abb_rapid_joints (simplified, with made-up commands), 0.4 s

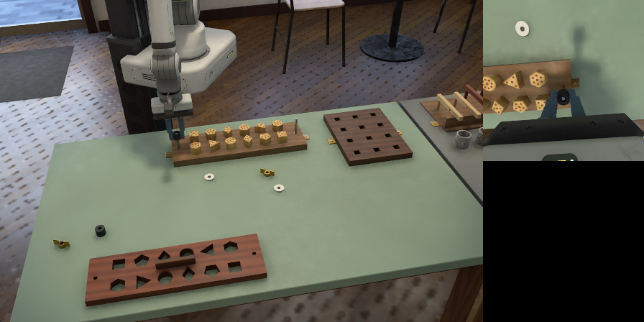R joints 67 31 134 0 15 -11, 204 -341 852, 0 0 -100, -84 -55 0, 22. Torso joints 531. Base. Camera 863 -1296 1642, -34 71 -62, 92 40 -4
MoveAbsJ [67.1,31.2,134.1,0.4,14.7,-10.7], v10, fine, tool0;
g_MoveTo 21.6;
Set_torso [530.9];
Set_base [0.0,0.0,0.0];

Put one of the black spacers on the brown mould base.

MoveAbsJ [67.0,36.8,133.6,0.5,9.5,-10.8], v100, fine, tool0;
g_MoveTo 13.3;
Set_base [0.2,0.0,0.0];
